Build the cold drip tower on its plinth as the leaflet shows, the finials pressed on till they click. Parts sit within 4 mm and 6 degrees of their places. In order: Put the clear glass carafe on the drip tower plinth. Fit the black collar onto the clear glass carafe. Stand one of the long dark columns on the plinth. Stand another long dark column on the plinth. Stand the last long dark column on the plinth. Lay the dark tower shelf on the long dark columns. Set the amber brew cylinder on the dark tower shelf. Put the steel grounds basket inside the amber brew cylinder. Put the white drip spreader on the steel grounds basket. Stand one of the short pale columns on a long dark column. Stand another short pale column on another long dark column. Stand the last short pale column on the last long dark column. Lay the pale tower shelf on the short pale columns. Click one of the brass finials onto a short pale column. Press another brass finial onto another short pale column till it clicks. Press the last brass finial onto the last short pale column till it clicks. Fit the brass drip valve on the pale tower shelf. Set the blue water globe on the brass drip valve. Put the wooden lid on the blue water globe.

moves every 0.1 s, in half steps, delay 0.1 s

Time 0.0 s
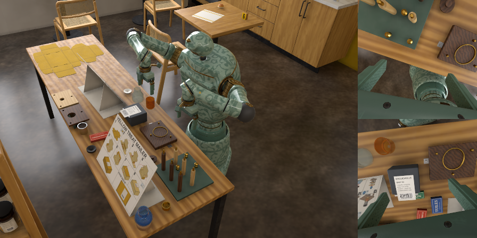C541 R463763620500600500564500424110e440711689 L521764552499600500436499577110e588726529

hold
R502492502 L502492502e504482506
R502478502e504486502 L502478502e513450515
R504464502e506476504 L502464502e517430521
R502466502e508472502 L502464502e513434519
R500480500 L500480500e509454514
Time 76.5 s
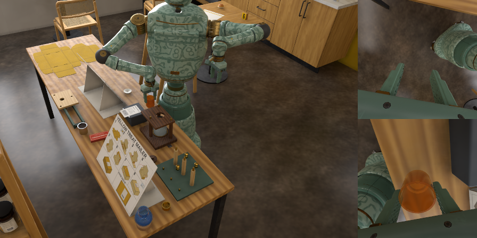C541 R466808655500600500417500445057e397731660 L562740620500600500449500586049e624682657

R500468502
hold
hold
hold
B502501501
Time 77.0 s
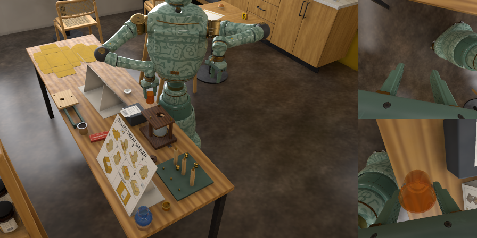C541 R466801655500600500417500445057e396728659 L562740620500600500449500586049e624682657

B506504505
B512509511
B518514516
B522517519
B524518521
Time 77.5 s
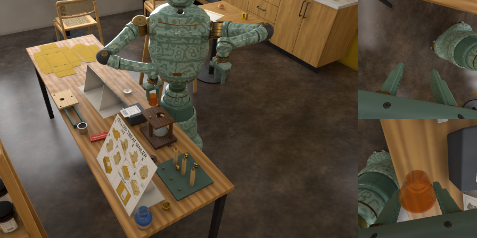C541 R472801648500600500419500442057e401728651 L569740617500600499446501584049e629682655

B523518521
B521516519
B517513516
B512509511
B506504505
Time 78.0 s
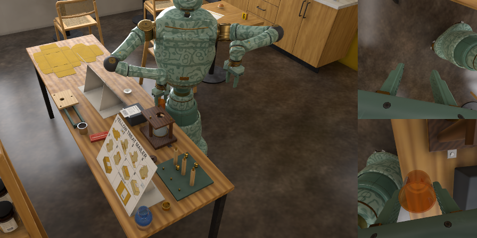C541 R485801635500600500423500437057e415728632 L584741610500600500441500581049e642682652

hold
hold
hold
hold
R502472498
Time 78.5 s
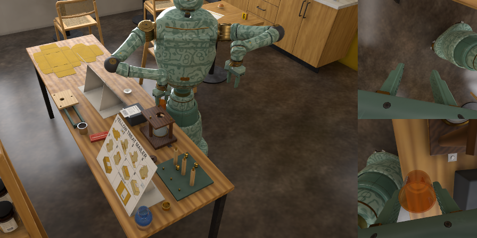C541 R486801634500600500423500436057e416728630 L585740609500600500440500580049e643682652

R506442496
R513414487500498500500
R523402475
R530400458500498500500
R535406444500498500500
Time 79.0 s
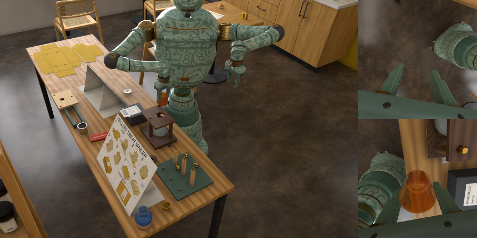C541 R489783630500600500423500436057e417719626 L585740609500600500440500580049e643682652

R532418428500496500500
R525432414
R509450401500498500500
R492466394500498500500
R470486396
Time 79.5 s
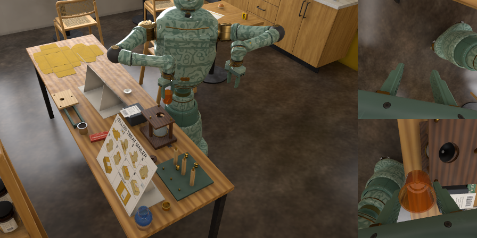C541 R495765608499600501425500434057e424706620 L585740609500600500440500580049e643682652

R457504406498498498500
R454520430
R464526458498498500500
R479520481
hold
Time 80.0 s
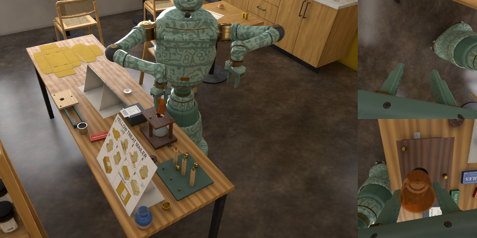C541 R485768590500600500426500432057e422705622 L585740609500600500440500580049e643682652

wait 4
R500498502
hold
hold
R500510500
R500522500
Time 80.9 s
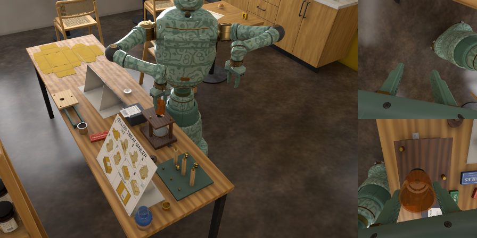C541 R485768589500600500426500432057e421705622 L585740609500600500440500580049e643682652

R502526502
R500522500
R500518500
R500516502
R500510502
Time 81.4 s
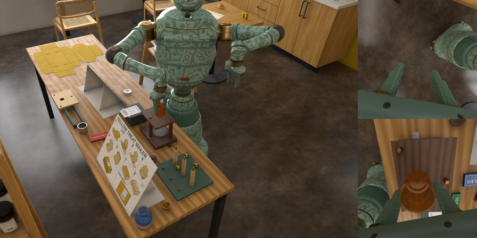C541 R485774589500600500426500432057e422709622 L585740609500600500440500580049e643682652

hold
hold
R500502500500500500521
hold
hold
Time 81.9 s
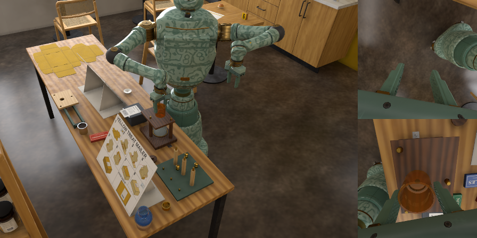C541 R485776589500600501426500432075e422709622 L585740609500600500440500580049e643682652

hold
hold
hold
hold
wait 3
R500476502
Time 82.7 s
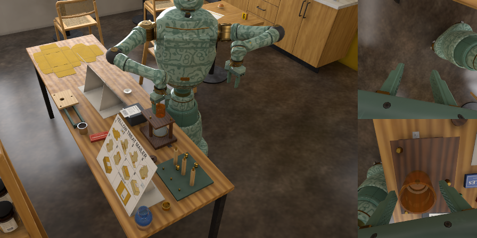C541 R485776589500600500426500432078e422710622 L585740609500600500440500580049e643682652

R496452502
R482436501
R462436502
R430452502
R402474501
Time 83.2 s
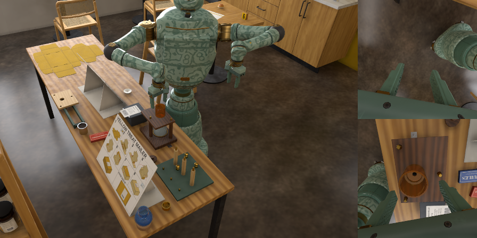C541 R482764589500600500426500432078e418703624 L585740609500600500440500580049e643682652

R386494504
R384504504
R386512502
R388516502500500500503
R388520502
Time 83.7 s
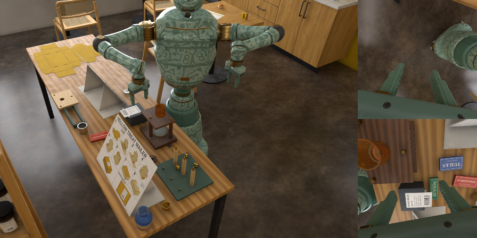C541 R454762590500600500426501432078e401701639 L585740609500600500440500580049e643682652

R388524502
R390528502
R390530502498502502503
R390532502
R392534502
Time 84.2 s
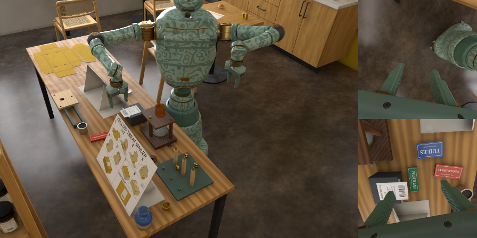C541 R425769590500600500426500432084e391704653 L585740609500600500440500580049e643682652

R392538502500500500500
R394542502
R396546502
R398548502
R402554501
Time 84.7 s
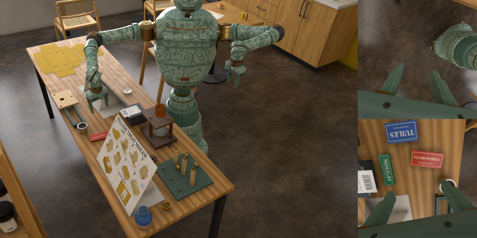C541 R396780591501600500426501433084e388707660 L585740609500600500440500580049e643682652

R406560499
R414570499
R428576500
R452570501
R476556499
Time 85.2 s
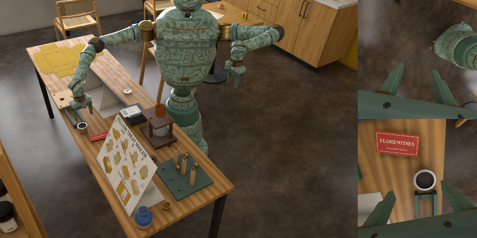C541 R373797592500600501426501433084e391713655 L585740609500600500440500580049e643682652

R492532498
hold
hold
hold
hold
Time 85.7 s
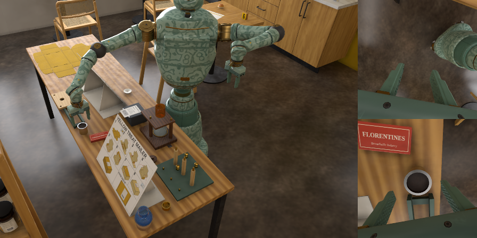C541 R369804592500600500426500433084e393718652 L585740609500600500440500580049e643682652

hold
hold
R502498498
hold
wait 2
R498518500
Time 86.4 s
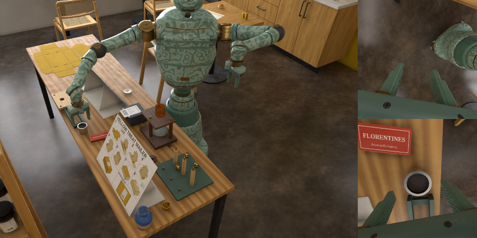C541 R370804591500600500426500433084e393718652 L585740609500600500440500580049e643682652

R498534500
R500540500
R500534500
R500522500
hold
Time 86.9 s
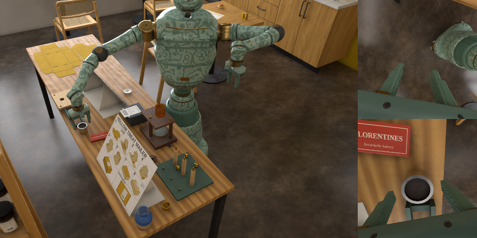C541 R369811591500600500426500433084e396722649 L585740609500600500440500580049e643682652

hold
R500498500498500500468
hold
R500498502500500500500
hold
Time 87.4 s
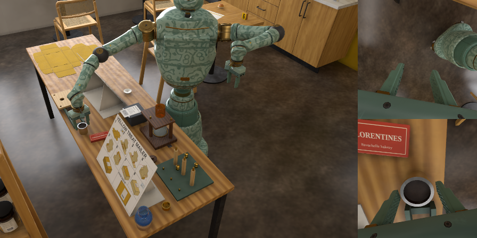C541 R369813591500600500426500433057e397723648 L585740609500600500440500580049e643682652

hold
R500498500500500500494
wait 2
R504474500
R512446501e475456521
R530422502
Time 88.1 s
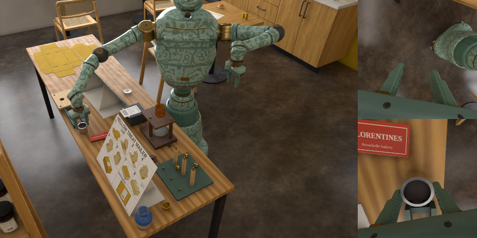C541 R370811591500600500426500433057e396722649 L585740609500600500440500580049e643682652

R552412503
R568412502
R578418502
R586426501
R592430501
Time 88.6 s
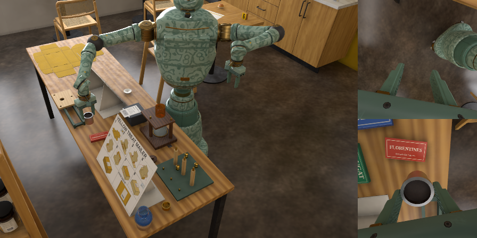C541 R383790591500600499426499433057e389709658 L585740609500600500440500580049e643682652

R594434501
R596438499
R598442499
R600444500
R600446500
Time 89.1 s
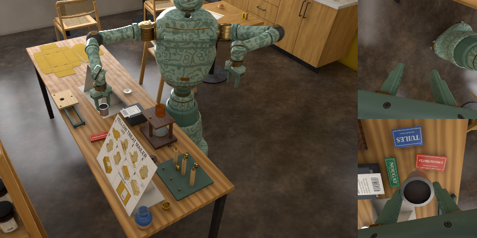C541 R408774590500600499426499433057e388705659 L585740609500600500440500580049e643682652

R602448498
R604452500e522478459
R604454500
R604456500
R604458500
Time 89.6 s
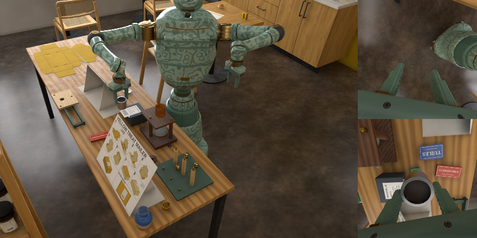C541 R434761590500600499426500433057e393700650 L585740609500600500440500580049e643682652

R606460500
R606464500
R608468500
R608472500500498500500
R608480500
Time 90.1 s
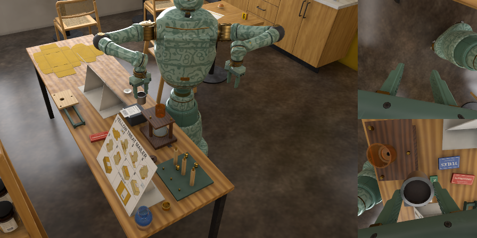C541 R462751590500600500426500433057e405696635 L585740609500600500440500580049e643682652

R602492498500500500500
R578510500
R550522499
R522518501
hold
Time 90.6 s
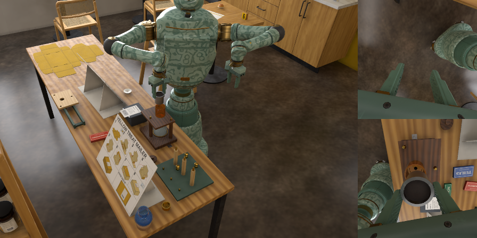C541 R485751589500600500426500433057e421696623 L585740609500600500440500580049e643682652

hold
hold
hold
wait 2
R498498502
hold
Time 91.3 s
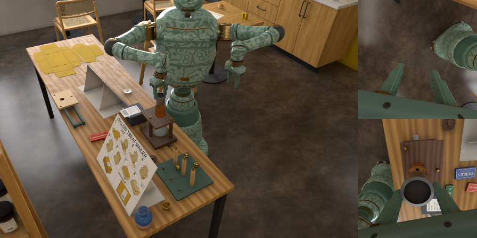C541 R485752589500600500426500433057e421697622 L585740609500600500440500580049e643682652

hold
hold
R500516500
R500532498
R500538498
R500532500
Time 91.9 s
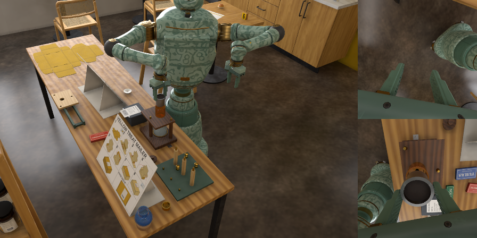C541 R485755589500600500426500433057e421699622 L585740609500600500440500580049e643682652

R500530502
R500530502
R500530500
R500530500
R500528500
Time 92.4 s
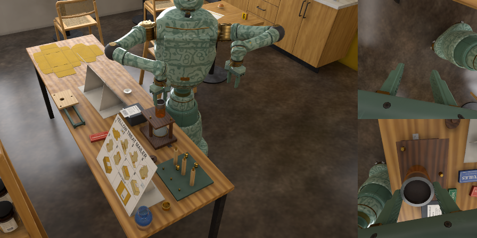C541 R485764589500600500426500433057e421703622 L585740609500600500440500580049e643682652

R500526502
R500516502
hold
hold
R500504500500500500521
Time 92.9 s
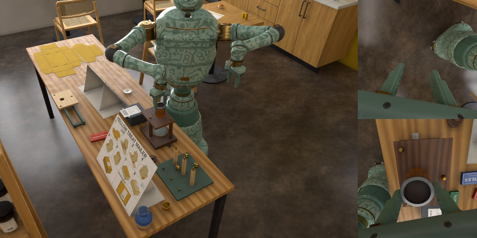C541 R485769589500600500426500433057e421706622 L585740609500600500440500580049e643682652

hold
hold
hold
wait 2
R500478502
R500460502
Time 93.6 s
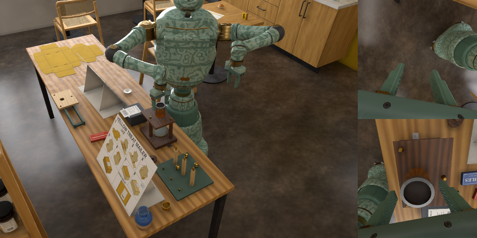C541 R485770589500600500426500433078e421706622 L585740609500600500440500580049e643682652

R500454502
R500460502
R498476500
hold
hold
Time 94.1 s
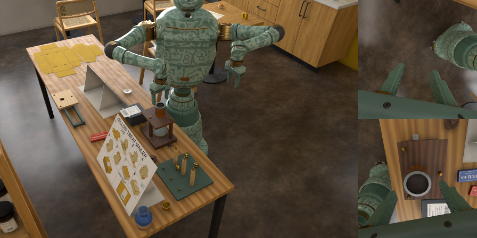C541 R485761589500600499426500433078e421701622 L585740609500600500440500580049e643682652

R500498502
hold
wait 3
R502500502
hold
hold
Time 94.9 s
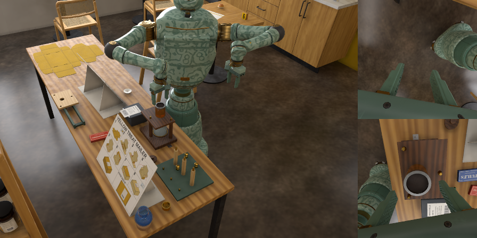C541 R485760589500600500426500433078e421701622 L585740609500600500440500580049e643682652

R500498500
B500501498
B501503491
B503507480
B505512470
R500500500 B506516460
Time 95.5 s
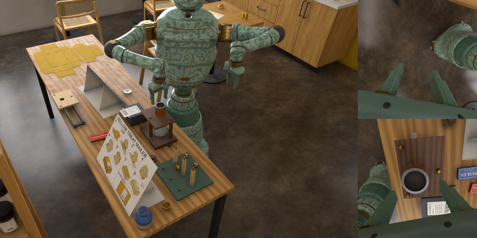C541 R483760590500600500424500435078e420701624 L583740606500600499444500583049e643682648

B508519451
B510521442
B511524435
B512526428
B513528423
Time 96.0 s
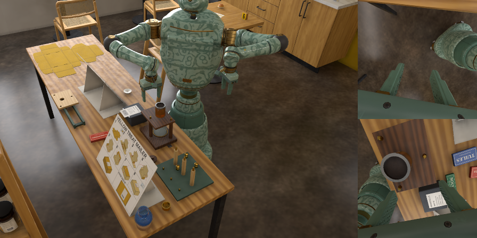C541 R471760595500600500412500452078e417701640 L572740591500600500461500592049e640682622

B514530420
B514531418
B514531416
B514531416
B514530419
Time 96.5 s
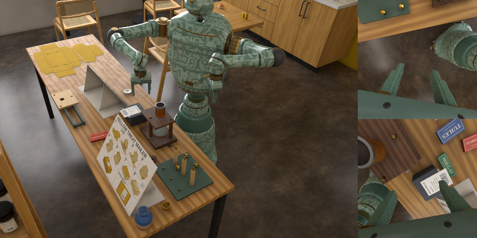C541 R456760606500600500402500480078e417701665 L552740573500600500490500599049e626682584

B513529422
B512527426
B511525432
B510523439
B509520447
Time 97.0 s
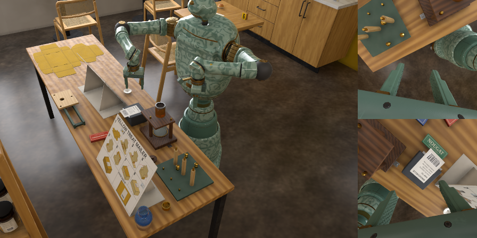C541 R446760620500600500400500507078e424701688 L529740562500600500517500599049e603682552

B507517456
B505513466
B504509476
B502505486
hold
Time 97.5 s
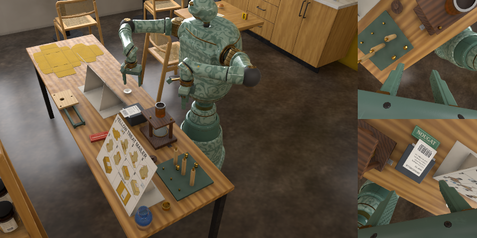C541 R443760628500600500402500520078e431701699 L517740559500600500530500596049e587682538

hold
hold
hold
hold
R495496522
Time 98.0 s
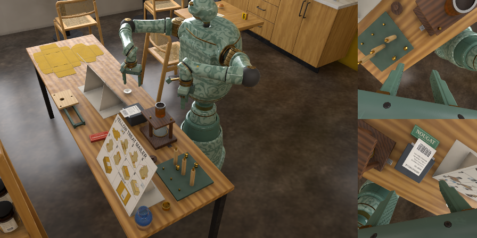C541 R442760628500600500402500520078e431701699 L517740559500600500530500595049e586682537

R487496547
R478512573
R473534588500498500500
R473550594
R473556592502496500503
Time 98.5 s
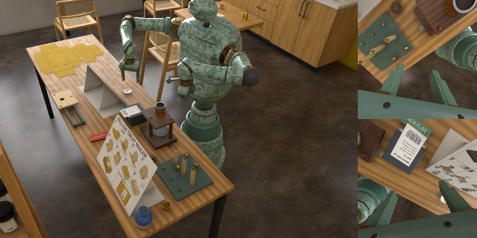C541 R438765644500600499402500519078e431702713 L517740559500600500530500595049e586682537

R475560590
R473562588500498500500
R475566588500498500500
R475566586500496500503
R475568584500496500500
